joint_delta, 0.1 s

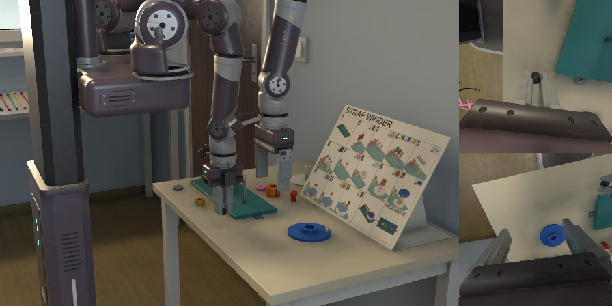R joints 16 39 33 119 -1 -11 -16, 295 -259 171, 0 0 -100, 0 100 0, 94. L joints -50 72 24 90 0 -5 -39, 261 -55 30, 0 1 -100, 100 0 0, 16. Torso joints 836. Base. Camera -362 -1446 629, 40 87 -28, 91 -42 0

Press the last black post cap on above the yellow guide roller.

R499500500500502500499500 L570431520566509486422484 B500500500
